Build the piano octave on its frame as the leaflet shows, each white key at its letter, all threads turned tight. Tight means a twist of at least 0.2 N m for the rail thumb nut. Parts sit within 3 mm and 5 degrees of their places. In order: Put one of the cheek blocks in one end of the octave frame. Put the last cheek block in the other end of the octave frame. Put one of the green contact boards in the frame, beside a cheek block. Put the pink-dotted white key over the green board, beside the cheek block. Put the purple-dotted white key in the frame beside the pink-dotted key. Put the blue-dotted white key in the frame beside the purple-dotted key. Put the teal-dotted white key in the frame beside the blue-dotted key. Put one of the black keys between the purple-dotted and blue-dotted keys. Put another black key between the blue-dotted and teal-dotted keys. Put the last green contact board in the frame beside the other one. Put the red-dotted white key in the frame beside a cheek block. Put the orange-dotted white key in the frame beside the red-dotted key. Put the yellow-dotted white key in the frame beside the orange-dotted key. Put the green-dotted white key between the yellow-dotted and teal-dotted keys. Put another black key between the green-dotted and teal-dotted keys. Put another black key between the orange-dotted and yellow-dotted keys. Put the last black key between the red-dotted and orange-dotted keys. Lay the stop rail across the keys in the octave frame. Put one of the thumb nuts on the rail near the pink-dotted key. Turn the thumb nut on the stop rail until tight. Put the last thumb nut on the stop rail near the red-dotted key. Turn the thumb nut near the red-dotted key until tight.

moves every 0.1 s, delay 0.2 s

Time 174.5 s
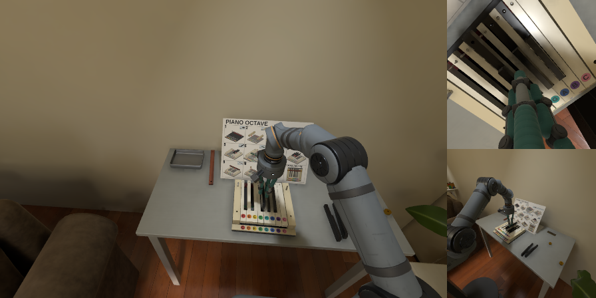C541 R546673384499600501600501490018e563575332

R501506500
R500506500
R500505500
R500505500
R500506500
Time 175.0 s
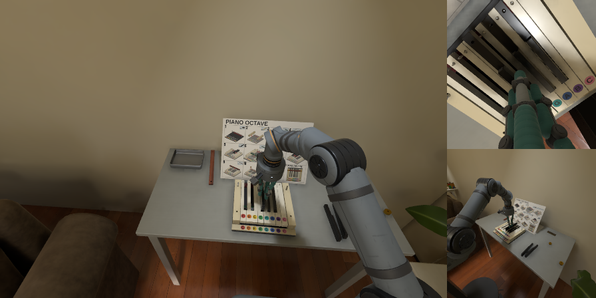C541 R546676384500600503600501490018e563577331

R500506500
R500505500
hold
hold
hold
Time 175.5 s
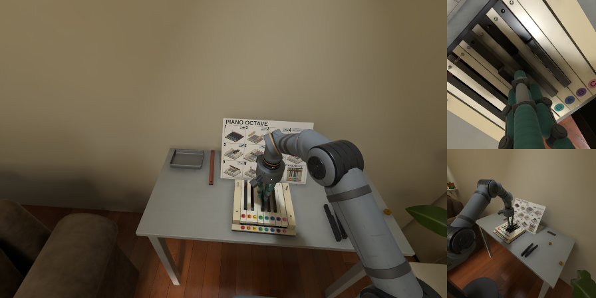C541 R546679384500600503600501490018e563578332

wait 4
R500501500
R500502500
hold
hold
R500500500500500500510
R500500500500500500505
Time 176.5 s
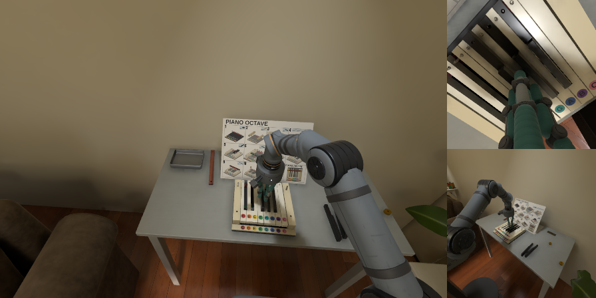C541 R546680384500600503600501490018e563578332

hold
R500493500
R500484500500500500505
R511482496e508491493
R526486491e517490488
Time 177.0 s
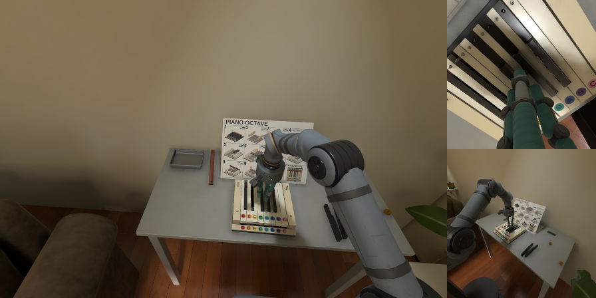C541 R546677384500600503600501490023e563578332

R540491488499501500500e524490486
R547496486e527491486
R550500484e528493486
R550500484499501500500e529495485
R551499484
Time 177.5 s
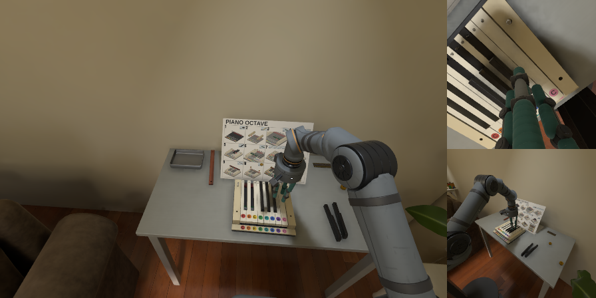C541 R565672378500600502599500490028e572572325

R551500484
R551500485
R551500485499501500500
R551500484
R551500484
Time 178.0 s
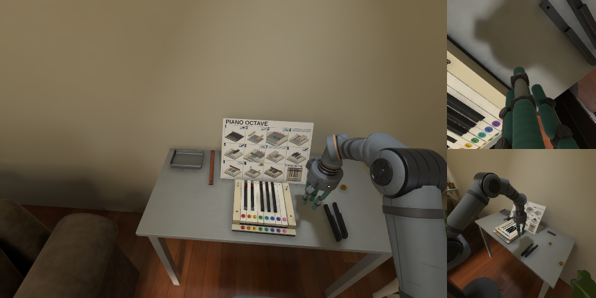C541 R593672369500600502599501489028e588569317

R550501485500501499500e525504488
R549502485500502499500
R541510487
R529520491
R516524496
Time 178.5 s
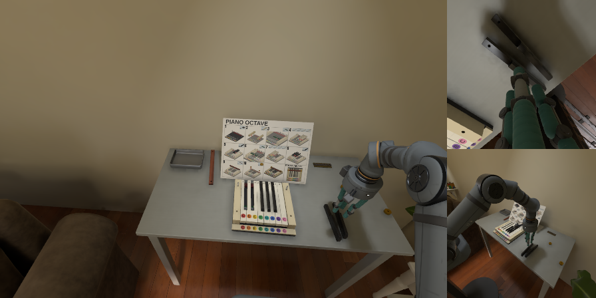C541 R620673360500600501599500486028e602570311

R506521499
R501513500
hold
R500500500500500500500
hold
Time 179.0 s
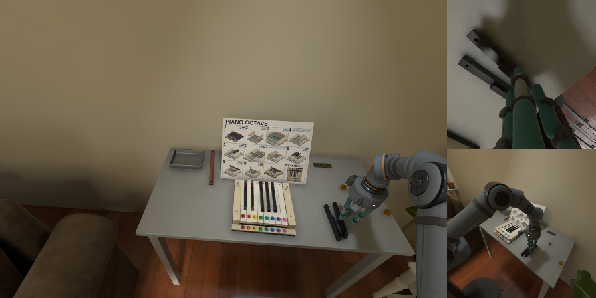C541 R626683358500600501599500486028e608576312

R500500500
R500502500
R499504500
R499505501
R499505501
R500505500
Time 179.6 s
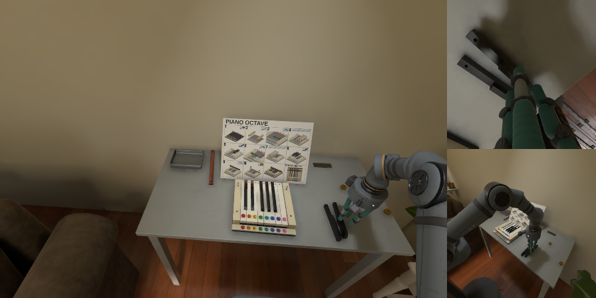C541 R626683358500600501599500486028e608576313

R500506500
R500506500
R500506500
R500504500
hold
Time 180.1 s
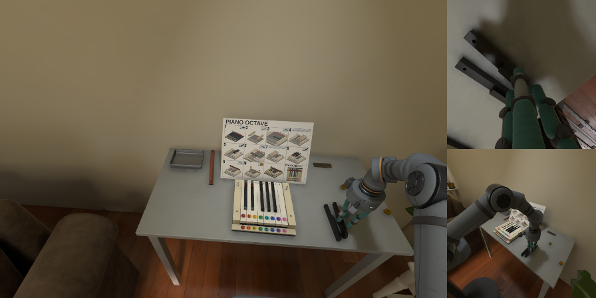C541 R626686359500600501599500486028e608578314

hold
R500500500500500500482
hold
hold
hold
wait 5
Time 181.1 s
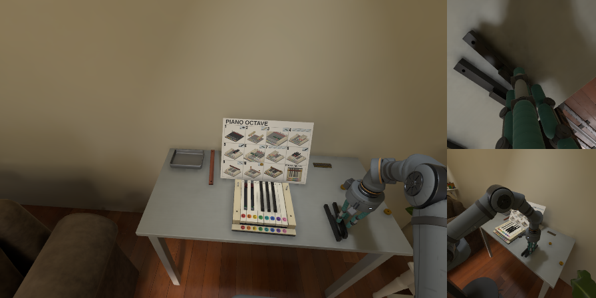C541 R626687359500600501599500486024e608579314

hold
hold
hold
R500499500
R500492500
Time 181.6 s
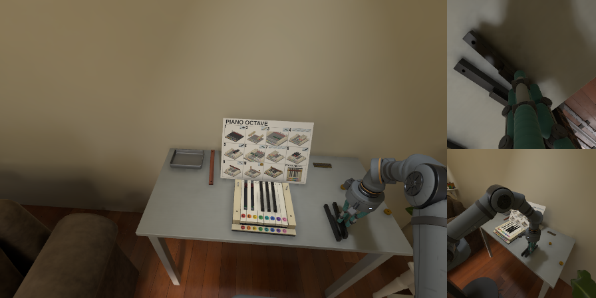C541 R626687359500600501599500486018e608579314

R500483500
R500471500
R498462500e495482489
R487459503
R474463507
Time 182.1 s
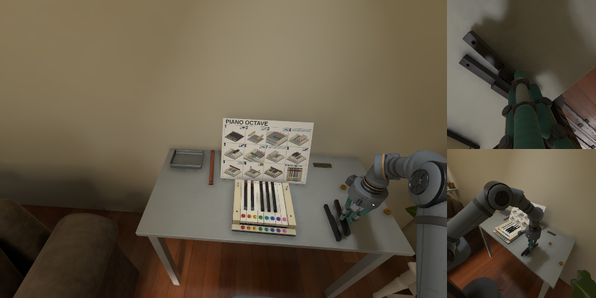C541 R626680359500600501599500487017e607574312

R462476511
R454490514499499500500
R450498514
R450500514
R450500514
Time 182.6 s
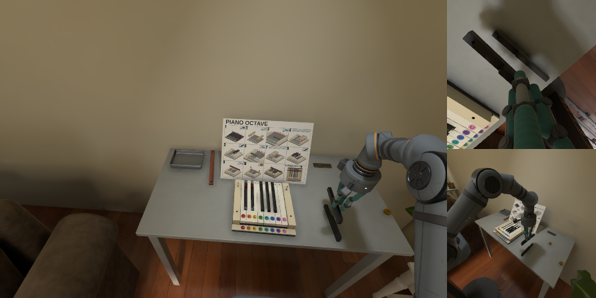C541 R611665363500600501599500487017e598566311

R450500514500499501500e476504512
R451500514e476504511
R451500514e476505512
R450500514501499500500
R450500514
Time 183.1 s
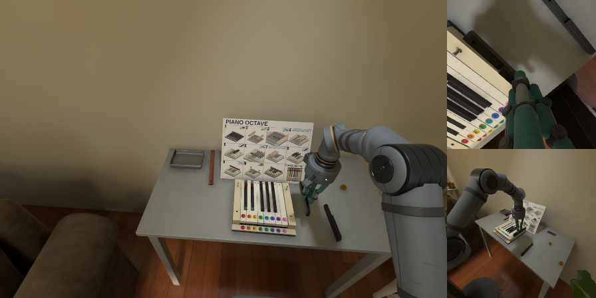C541 R583665371500600500599500488017e584566317

R451500514
R451500514500499501500
R451500514
R452501514
R459508512e476514515
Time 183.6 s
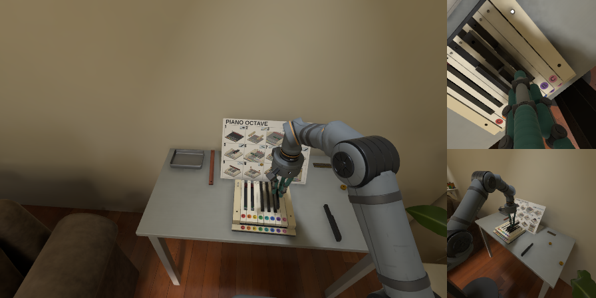C541 R556665379500600501599500489017e569569325

R469515509e482518511
R482518505e489515507
R494517502e496510504
R499511500e499504502
Re501501499
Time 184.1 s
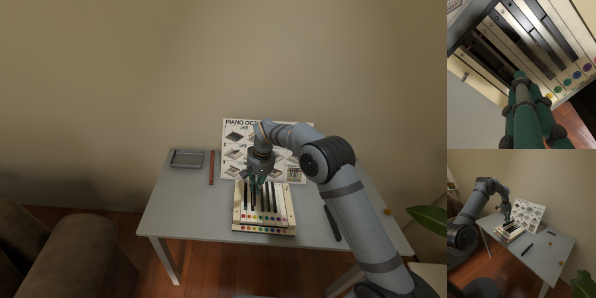C541 R536670385500600500599500489017e558576333

hold
hold
hold
R501501500500499499500
R500502501501499499500
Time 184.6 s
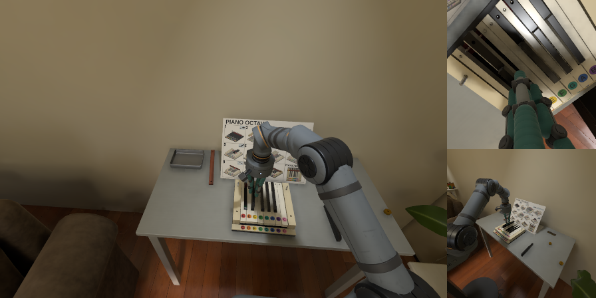C541 R536673385499600501599501489017e557577333

R500504501
R500505500
R500505500
R500505500
R500506500
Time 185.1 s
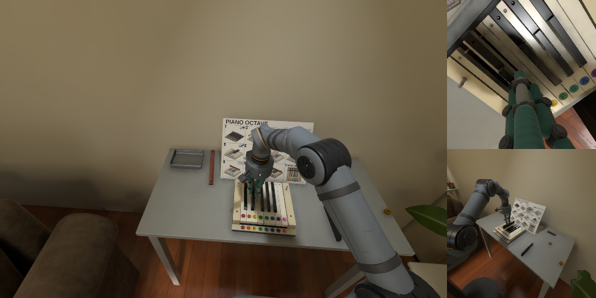C541 R536675385500600502600500490017e557578333

R500506500
R500506500
R500505500
R500505500
R500505500
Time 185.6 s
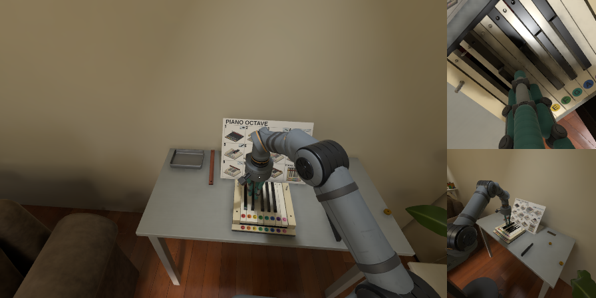C541 R536678385500600502600500490017e557580334

R500506500
R500506500
R500505500
hold
hold
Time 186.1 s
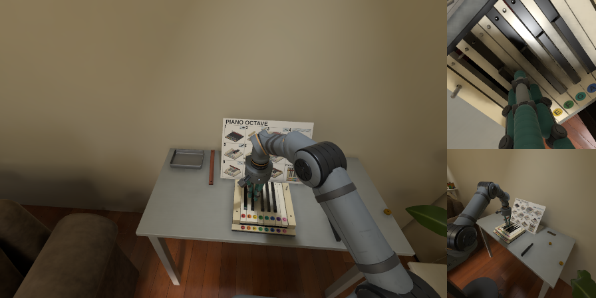C541 R536681385500600502600500490017e557581335

R500500500500500500510
R500500500500500500506
hold
hold
R500496500
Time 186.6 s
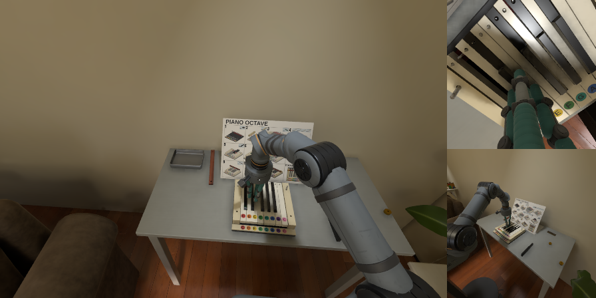C541 R536681385500600502600500490024e556582335

R500487500
R507482498500500500508
R522483493
R537489487
R546495484500499500500
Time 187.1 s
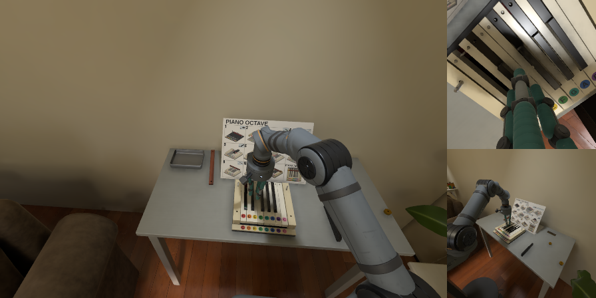C541 R539675384500600502600500490026e558578333

R549499483
R550499482499499500500
R550499482e528494482
R551499483499499500500
R551500482
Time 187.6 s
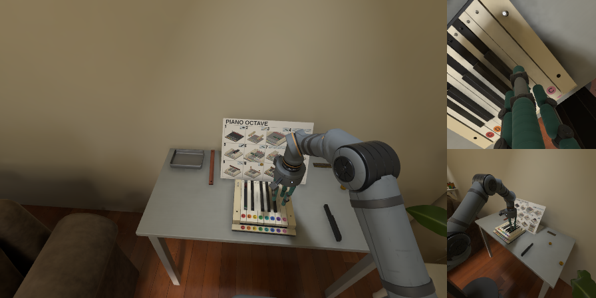C541 R564673375500600502600500492032e572571324

R551500483
R550500483499499499500
R551499483
R551500482499499500500
R550500482e527502487
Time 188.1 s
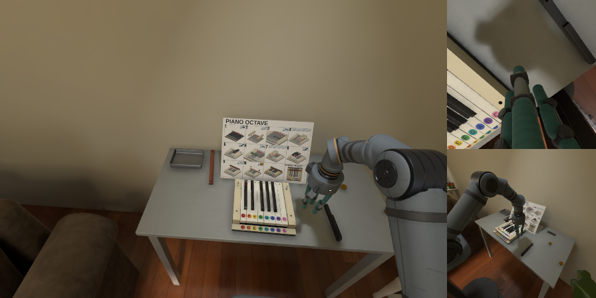C541 R592672365500600502600500494032e587568315

R545504485e523504488
R536514488500499499500e519508497
R524521492e513512499
R511520497
R503515498
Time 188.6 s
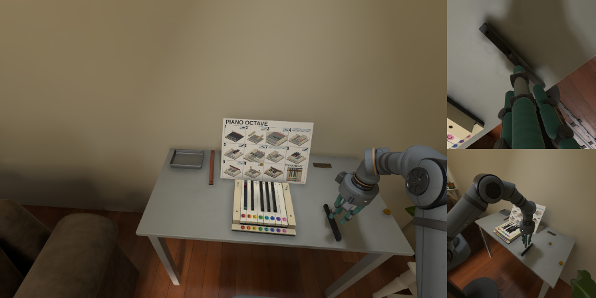C541 R615677357500600501600500495032e601570310

R500507500
R500502500
hold
hold
R500501500
R500503500
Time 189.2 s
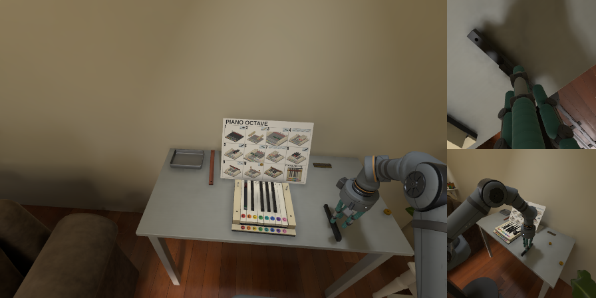C541 R617682356500600501600500495032e603574310

R500505500
R500506501
R500506501
R500506500
R500506500
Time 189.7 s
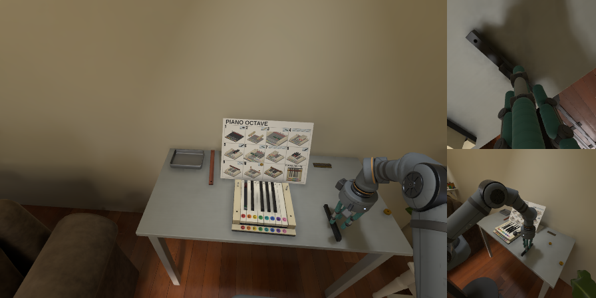C541 R617684356500600501600500495032e603575311

R500506500
R500505500
R500504500
hold
hold
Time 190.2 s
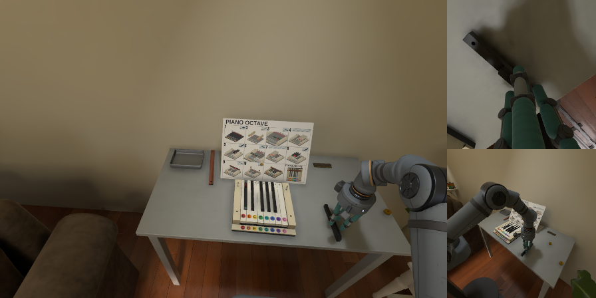C541 R617688356500600501600500495032e603577312

hold
R500500500500500500479
hold
hold
hold
hold
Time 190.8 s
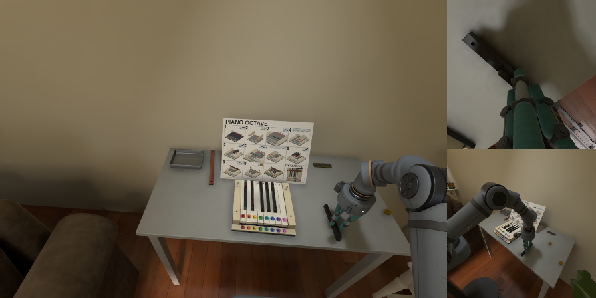C541 R617688356500600501600500495020e603577312

hold
hold
hold
R500495500
R500487500
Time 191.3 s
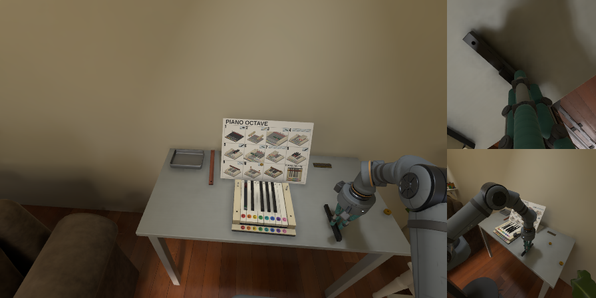C541 R617688356500600501600500495018e603577312

R499475500
R499464500
R492460502
R480461506
R468470511
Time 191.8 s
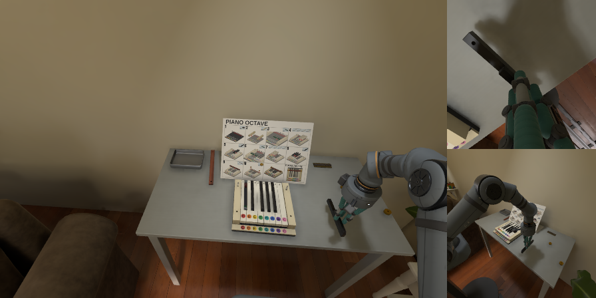C541 R617675356501600501600500495018e602571309

R457485514499501500500e478496508
R452496516e476502511
R451500516
R450500516500501501500
R450500516
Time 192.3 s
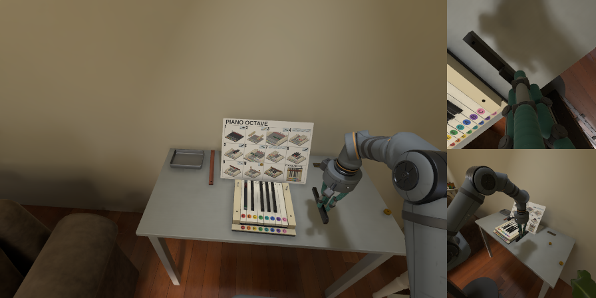C541 R596665363501600501600499494018e592564310

R451500516
R451500516
R451500515500501501500
R452500515
R452500516501501500500
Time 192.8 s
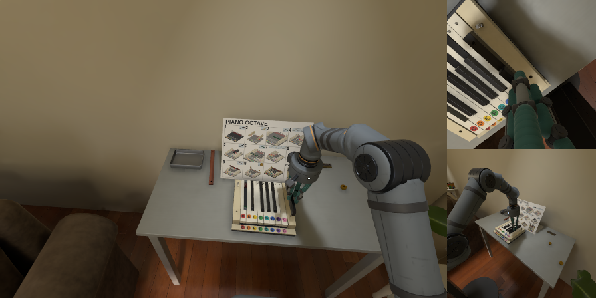C541 R569665372500600500600500493018e578566319

R451500516501501500500e474511515
R451500516e473514516
R452500516501501501500
R457505515
R465513511
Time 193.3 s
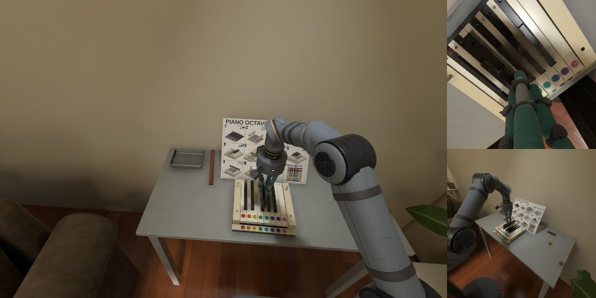C541 R542665381500600500600500491018e563571328

R477517508
R490518504
R498513501
R500506499
R500501499500500500500
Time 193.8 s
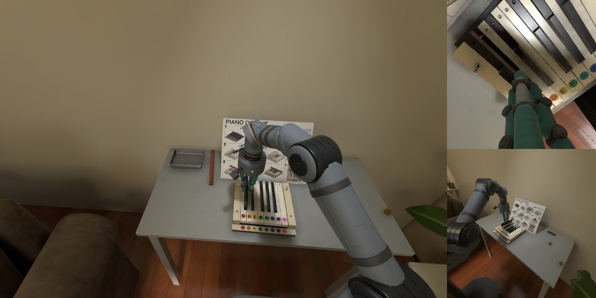C541 R529672386499600501600501490018e553578335

R500500500
hold
hold
R500501500501500500500
R499503499
